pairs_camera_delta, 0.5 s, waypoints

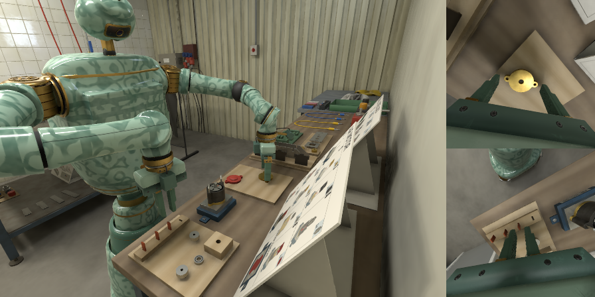R -142 153 568, 6 92 38, 75 -29 59, 18. L 157 82 819, 5 92 38, -5 38 -92, 85. Base. Camera 433, -5 -92 -38

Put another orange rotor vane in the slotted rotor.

R: position x=-5 y=+18 z=+3 rotation rx=-0.9 ry=-13.4 rz=-5.3 | L: position x=+0 y=+0 z=+0 | base forward=+0 left=+0 turn_left=+0.0
